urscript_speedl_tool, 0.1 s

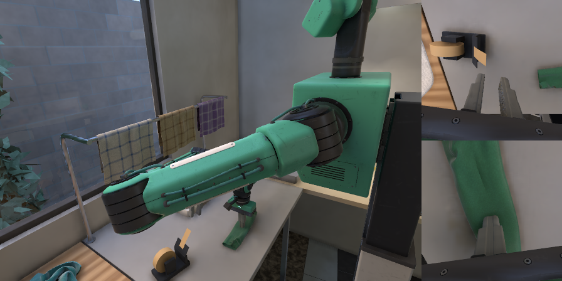R 102 704 843, 1 100 0, -82 0 57, 0. L -86 537 717, -16 98 -12, 81 20 55, 21. Base. Camera 730, -2 34 94, 100 5 0

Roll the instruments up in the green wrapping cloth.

speedl(in_tool([-0.003, -0.002, -0.018, 0.00, 0.00, 0.00]), a=5) # right
rq_move(249) # right
speedl(in_tool([0.004, 0.002, 0.000, 0.11, -0.01, -0.09]), a=5) # left
rq_move(206) # left
set_base([0.000, 0.000, 0.00])
